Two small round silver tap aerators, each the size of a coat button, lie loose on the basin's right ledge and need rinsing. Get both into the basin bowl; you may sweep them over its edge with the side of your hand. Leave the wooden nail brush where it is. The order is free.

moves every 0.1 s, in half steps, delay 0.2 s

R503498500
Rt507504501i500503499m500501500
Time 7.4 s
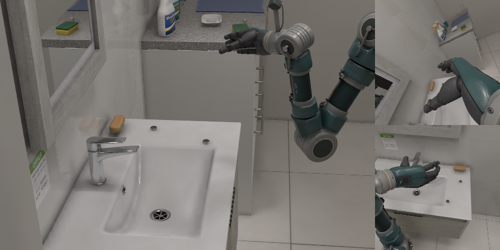C528 R522650655406532516520509598096t515488623i521606624m504606625r487607622l472604602e582714630

Rt537527501i501509496m500509499r500504499
Rt558557487i503525486m500522495r499513495l497504497
Rt549581467i505530479m500538483r497528485l494509493
Rt509586453i504527478m500535479r496531480l490516486
Rt485560464r496521484l491516485
Rt481531481m501509491r498511489l494511489
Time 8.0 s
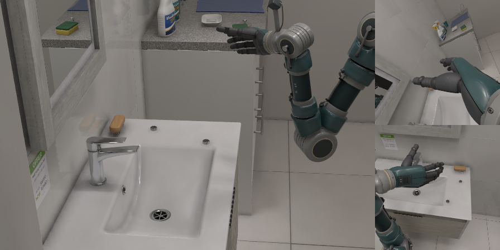C528 R522650655406532516520509598064t579556603i525632609m504639615r485628612l468609600e582714630

Rt488513491i501505494r499504495
Rt493505498i501505494l499503496
R501504501i501504496
R497514506503496500500t500500501
R487538516504490499500i500503496
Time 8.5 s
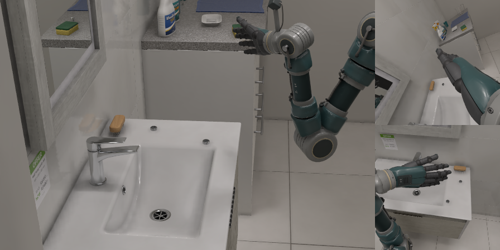C528 R522650655406532516520509598029t557604574i526641600m505653602r483645597l461622587e582714630

R479566527508482497500i500502497l499502497e584538566
R473590535511474497500i500500499e612538614
R472600540514466494500t498501500e631526627
R473606541516462493500i500499501l499502498e638508617
R478606537517460494500e638490611
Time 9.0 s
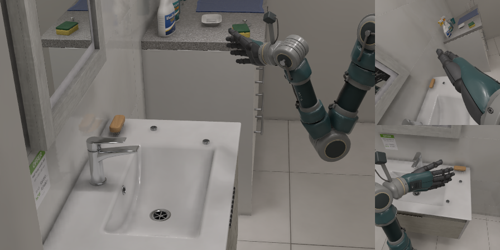C528 R516665661406533505505501600031t558603574i527644596m505653602r483645597l460621587e604722650

R483608537517460494500t501500500l500502497e629468620
R486608540520458494500t501500500l500502498e612446625
R490604541520458494500t501500500l500500499e588412652
R493596538518460493500l500499501e559392654
R495594534518460493500e535394627
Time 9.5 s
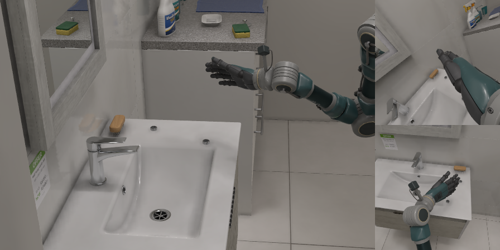C528 R510692670411540478470486594030t557603574i527643597m505653602r482645597l460624584e635712681

R497598534518458493500e516402598
R502604533520456491500t498501500e500412579
R504602533520456491500e488432558
R507594530518458493500e485466530
R510582521517464494500t501500500e487496507
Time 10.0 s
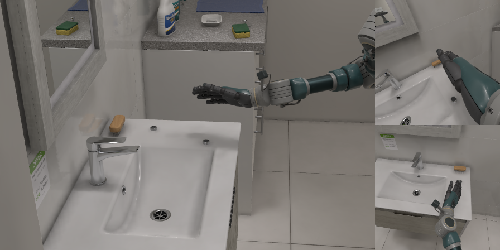C528 R509717678427551455437475573030t557604574i527643597m505653602r482645597l460623585e639688705

R510566513513472496500
R510548504510480496500
R507530501506488497500t499500500
R504516499504494499500
Rt498501500
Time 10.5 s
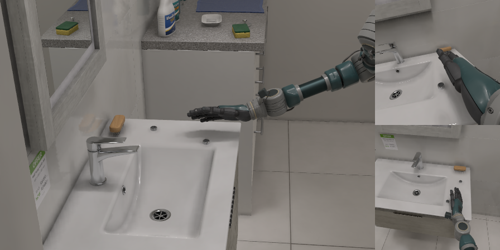C528 R512735682442559444419470551030t558603574i527643597m505653602r482645597l460623585e637690704

R503502497
hold
Rt499500500
hold
hold
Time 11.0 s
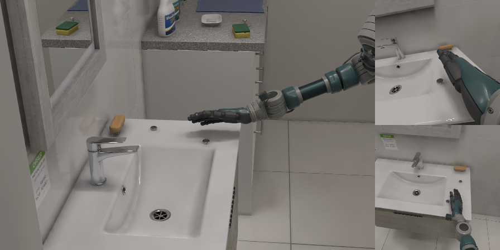C528 R512737682443560444419470550029t556604574i527643597m505653602r482645597l460623585e638691703

Rt501500500
R500498497
hold
R500498497500498500500
R500498497t501500500
hold
Rt499500500
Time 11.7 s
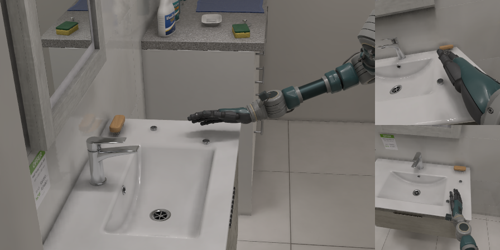C528 R512737682444560443418470549030t556604574i527643597m505653602r482645597l460623585e637691704

R500502494t497501500
R499504490t496501500
R496508482t499500500
R494514472
R491520463
R491524460
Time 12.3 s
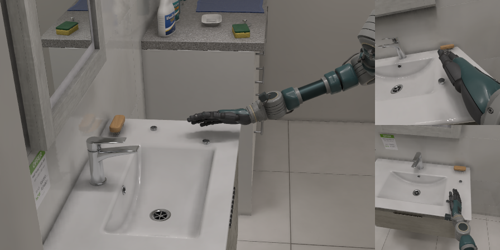C528 R512738680444560443418470549029t554604574i527643597m505653602r482645597l460623585e636692703

R491520460
R494516460
R494510455
R497504449
R498502436
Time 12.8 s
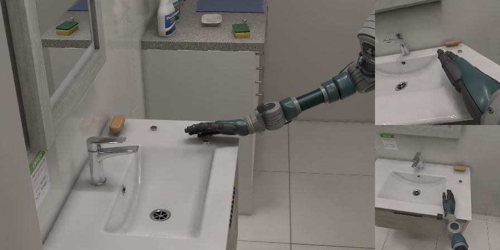C528 R509743670444560443418470549030t555604574i527643597m505653602r482645597l460624584e633697699

R498500428
R490488431l499498502
R481470445l499497503
R467456482l500499501
R455452526
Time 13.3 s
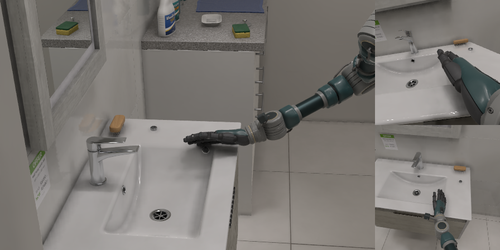C528 R508742655443560443418470549030t555604574i527643597m505653602r482645597l460623585e626696701

R447456557
R445466570
R445474575
R444480577
R442484578
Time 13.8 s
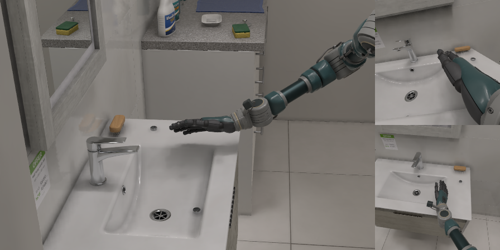C528 R496732664444560443418470549030t555604574i527643597m505653602r482645597l460622586e615685709

R442488578
R442494581
R442500581
R444508579
R445514572
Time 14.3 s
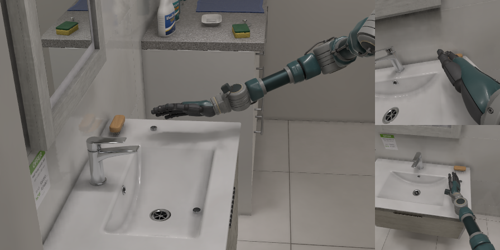C528 R481729685444560443418470549030t555604574i527643597m505653602r482645597l460622586e605685707

R454520561
R462526550
R476528533
R487526516
R497518503
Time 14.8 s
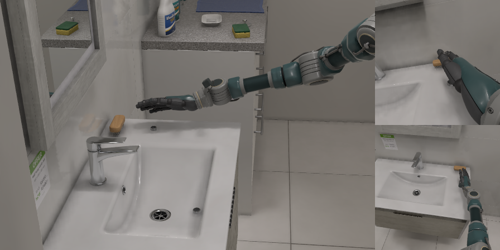C528 R468735702444560443418470549030t555604574i527643597m505653602r482645597l460622586e590691697

R501508499
hold
hold
hold
hold
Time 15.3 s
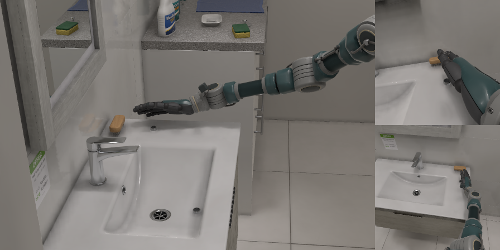C528 R467738703444560443418470549030t555604574i527643597m505653602r482645597l460622586e588692695

hold
R504496499
R506496500
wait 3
R503500494
R501504490
R501514479
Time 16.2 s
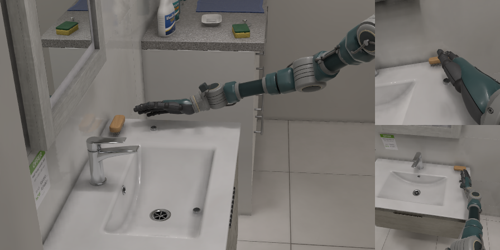C528 R467738703444560443418470549030t555604574i527643597m505653602r482645597l460622586e589692695

R501522470
R503524463
R501518462
R501512456
R503506446
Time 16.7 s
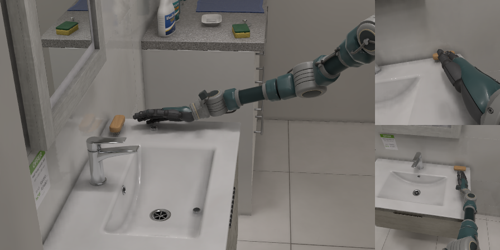C528 R466743696444560443418470549030t555604574i527643597m505653602r482645597l461623584e589696691

R501502434500498500500
R501502425
R498502419l499498503
R500502418
R500500415l498496504
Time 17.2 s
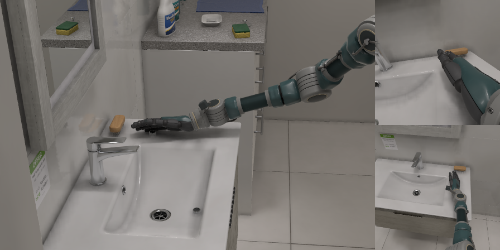C528 R466744680444560444418469549030t555604574i527643597m505653602r482645597l461625582e591699690

R500500415499500499500l498497503
R500494412l498497503
R502486418499496499500l499495505
R517464443499484496500l499495506
R534444474500472494500l501500501
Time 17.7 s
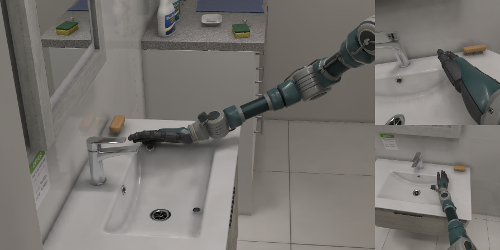C528 R465743659444560443418469548030t555604574i527643597m505653602r482645597l459622586e589696691

R550428501500464492500l501502498
R558422515500462492500
R560420522501466493500l500502498
R558424524500470494500l500502497
R551432522499478496500
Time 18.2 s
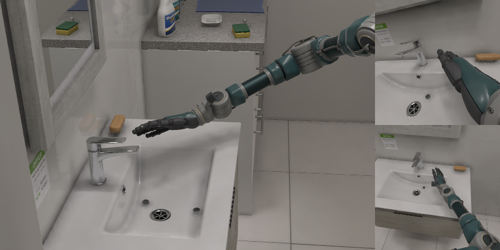C528 R477727658465564431406474524030t555604574i527643597m505653602r482645597l460621588e592677708

R544442521500484497500
R534458514500490497500
R524470510e521498507
R514484506499498499500e517512500
R508492503500498500500e508514497
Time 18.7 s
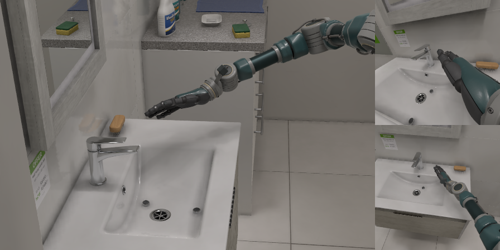C528 R488714662476565428403477511030t555604574i527643597m505653602r482645597l461621588e600668714

Re503510497
hold
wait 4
R500500497
hold
hold
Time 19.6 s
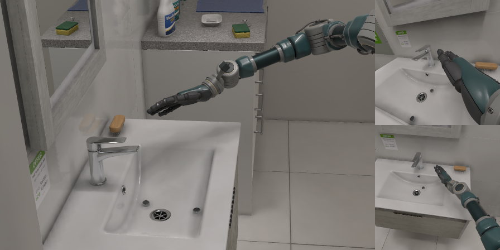C528 R488713662477565427403477510030t555604574i527643597m505653602r482645597l461621588e601669714

hold
hold
hold
hold
hold
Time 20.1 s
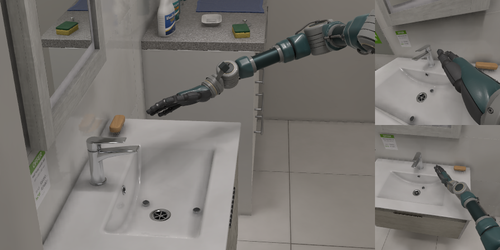C528 R488713662477565427403477510030t555604574i527643597m505653602r482645597l461621588e601669714

hold
hold
hold
hold
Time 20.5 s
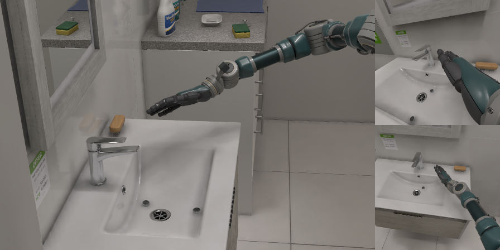C528 R488713662477565427403477510030t555604574i527643597m505653602r482645597l461621587e601669714

hold
hold
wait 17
Rl499502498
done
